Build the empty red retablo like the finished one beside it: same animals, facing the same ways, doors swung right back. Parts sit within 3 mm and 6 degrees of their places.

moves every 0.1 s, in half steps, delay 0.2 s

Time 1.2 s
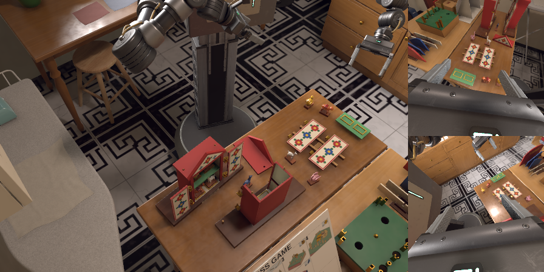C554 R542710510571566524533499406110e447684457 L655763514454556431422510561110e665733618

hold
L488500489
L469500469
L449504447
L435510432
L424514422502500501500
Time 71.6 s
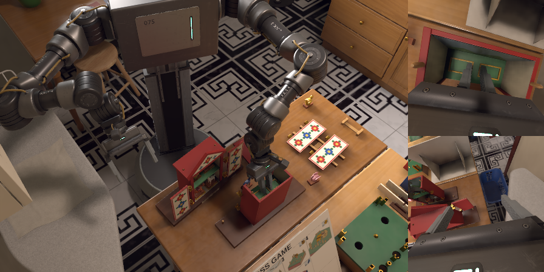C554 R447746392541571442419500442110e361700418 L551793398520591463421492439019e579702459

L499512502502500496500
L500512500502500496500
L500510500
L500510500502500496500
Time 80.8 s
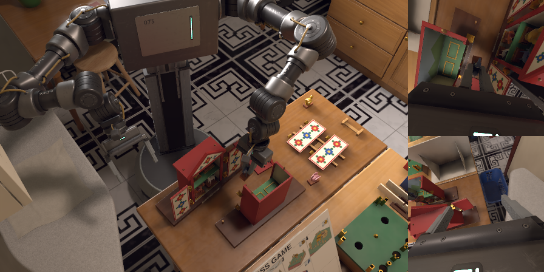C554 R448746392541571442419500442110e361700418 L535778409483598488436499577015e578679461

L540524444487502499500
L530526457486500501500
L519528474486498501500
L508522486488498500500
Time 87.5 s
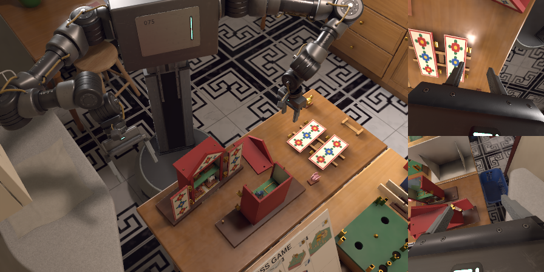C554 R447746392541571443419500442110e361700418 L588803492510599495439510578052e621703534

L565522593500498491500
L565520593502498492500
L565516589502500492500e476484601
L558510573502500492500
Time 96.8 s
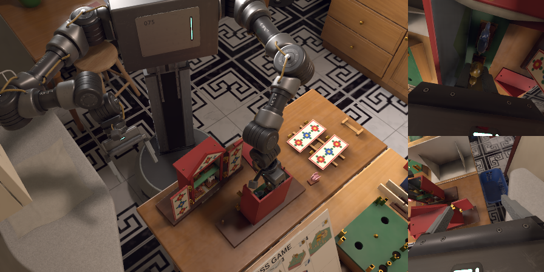C554 R448746392541571442419500442110e361700418 L557794404521598497439515578026e566695452

hold
hold
L500500500500500500510
hold
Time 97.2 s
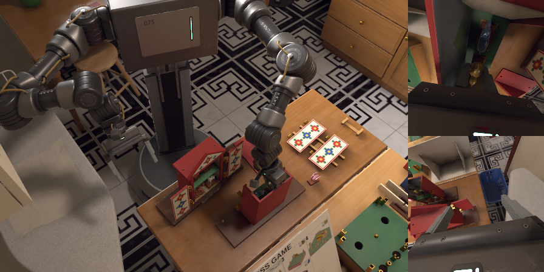C554 R447746392541571442419500442110e361700418 L557794404520598497439515578026e567695452

hold
hold
hold
hold
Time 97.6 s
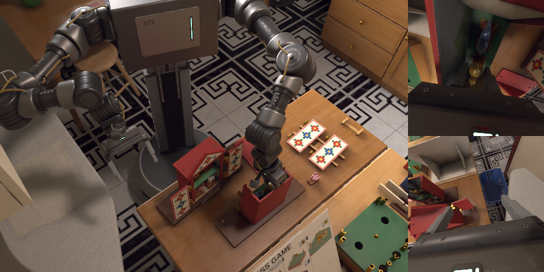C554 R447746392541571442419500442110e361700418 L557794404520598497439515578036e566695452

L502482501
L502466501
L500456500
L499456502
L498456504
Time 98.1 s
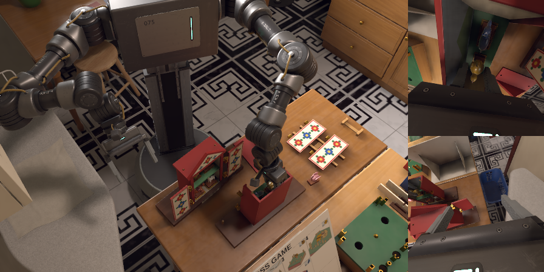C554 R447746392541571442419500442110e361700418 L557788404520598497439515578036e567691453

L494456511
L480456523
L470454538e509454512
L461456547501496503500e505450512
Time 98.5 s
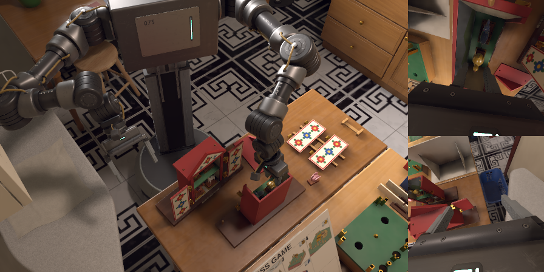C554 R447746392541571442419500442110e361700418 L556780405520598497439515578036e569684454

L460456551504486505500e500448512
L475468562511466513500e514462517
L496482573517446519500
L529502584520432525500
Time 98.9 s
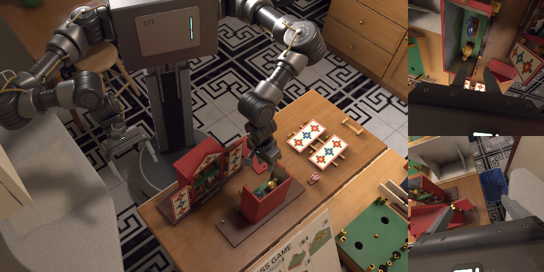C554 R447746392541571442419500442110e361699418 L548771416517599501431511571036e571675457

L553518591522428526500
L567528594522426526500
L569530591522426526500
L566530587522424526500
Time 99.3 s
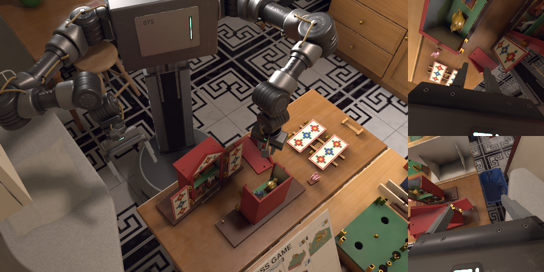C554 R447746392541571442419500442110e361700418 L554772432498599517407492537036e589680469

L566532582520426525500
L568532579520426525500
L569534577520428525540e568540613
L570534575522428526540e555540611
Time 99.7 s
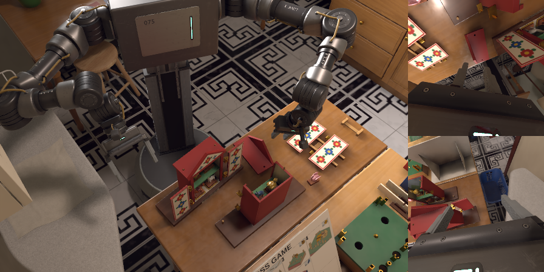C554 R447746392541571442419500442110e361700418 L568779449469593522405473483036e609691491

L570536573520428525540
L571536569520426525540
L571536566520426525526
L574538568522426526500
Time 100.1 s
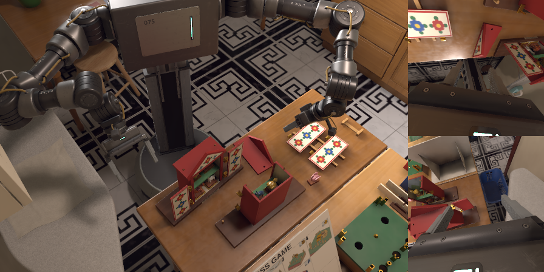C554 R448746392541571442419500442110e361699418 L584787466441580510438464430080e618699513

L574540564520428525500
L575542562521428523500
L578544561521428523500
L577546559521426523500
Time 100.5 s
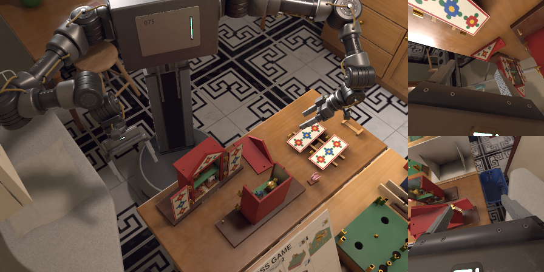C554 R448746392541571442419500442110e361699418 L598794477429570490482469407091e621706532

L577548559519426524500
L571548553518434521500
L564544545515442518500e493520546
L552542533514450517500
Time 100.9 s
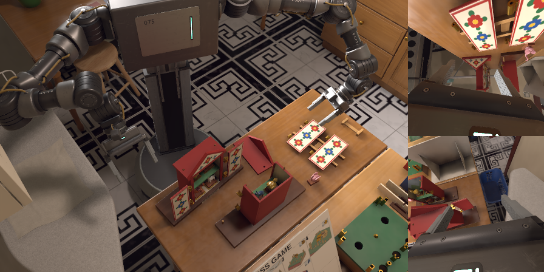C554 R448746392541571442419500442110e361699418 L615805491431560460540487409091e620712546

L542538528510456515500
L527532517508468511500
L512516507
hold
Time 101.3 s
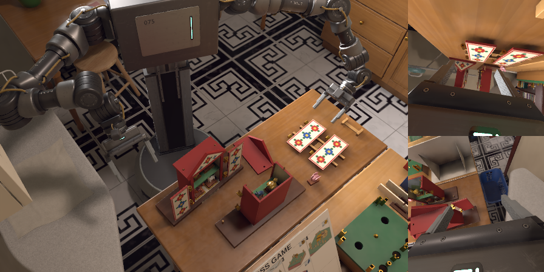C554 R447746392541571442419500442110e361699418 L624812497438558447564499424091e618719552

hold
hold
hold
hold
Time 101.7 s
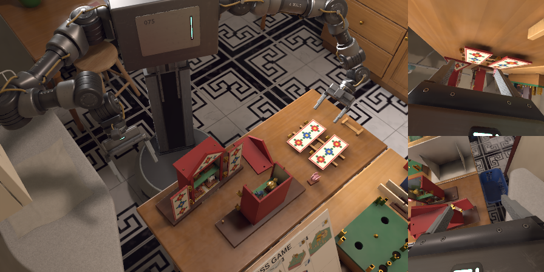C554 R447746392541571442419500442110e361699418 L625813497439557445567500426091e618720552

L493522492
L484544484
L479556479
L483552481
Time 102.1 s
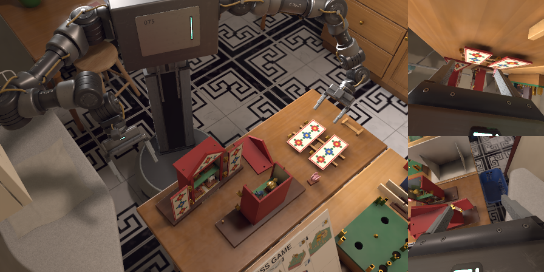C554 R447746392541571442419500442110e361699418 L624815496439557445567500426091e617724550

L485538485
L489524491
L495512497
L498504499
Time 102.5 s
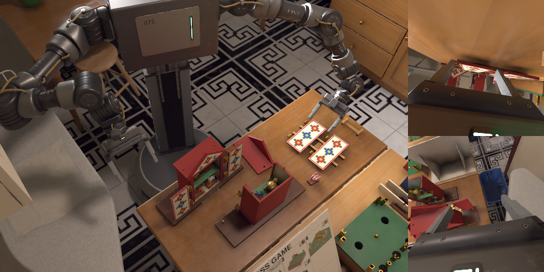C554 R448746392541571442419500442110e361699418 L621825492439557445567500426091e615731547

hold
L502498501500502500475
L500500500
hold
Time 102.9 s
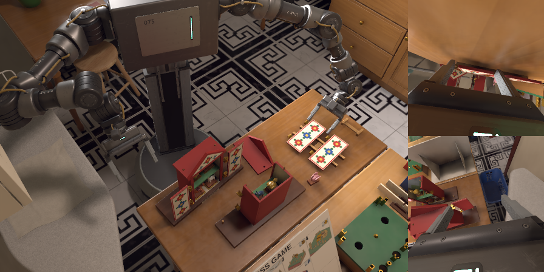C554 R447746392541571442419500442110e361699418 L620826492439557445567500426086e615732547

hold
L500500500
L500500500501500498491
hold
hold
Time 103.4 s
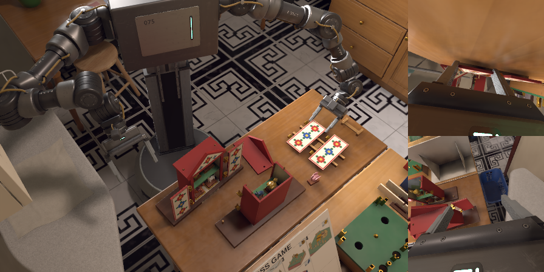C554 R447746392541571442419500442110e361699418 L620826492439557445567500426074e615732546

hold
L500478500
L499454497
L488434489
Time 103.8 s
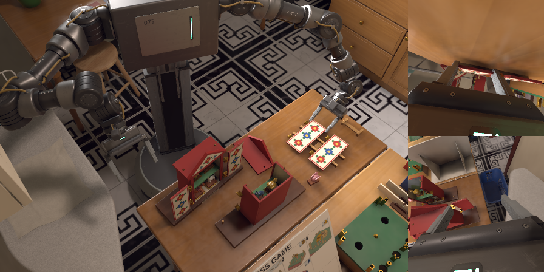C554 R447746392541571442419500442110e361700418 L620825492439558445567500426074e615730547

L470430476499500502500
L450430459
L435434444
L426440432498502499500
